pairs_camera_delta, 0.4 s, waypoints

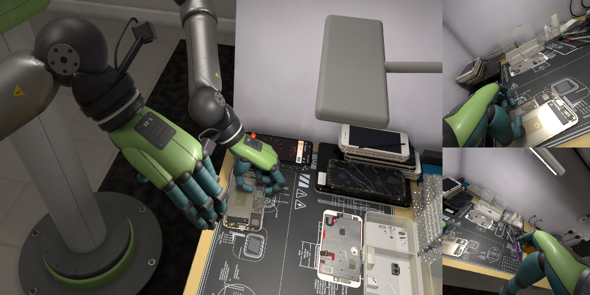R -55 58 545, 0 68 73, 90 33 -30, 96, tips 15 -12 123, 21 106 124, 4 106 125, -13 107 122, -28 104 102. L 81 98 873, 5 83 55, -98 -7 18, 11, tips 18 -28 107, 18 -65 108, 6 -43 69, -10 -41 60, -22 -40 55. Camera 710, 0 -68 -73

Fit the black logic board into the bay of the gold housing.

R: position x=+0 y=+0 z=+0 | L: position x=-5 y=-6 z=-5 grip=-1 thumb thumb_x=+0 thumb_y=+0 thumb_z=+0 index index_x=+0 index_y=+1 index_z=+0 middle middle_x=+0 middle_y=+0 middle_z=+5 ring ring_x=+0 ring_y=+2 ring_z=+4 little little_x=+0 little_y=+1 little_z=+4
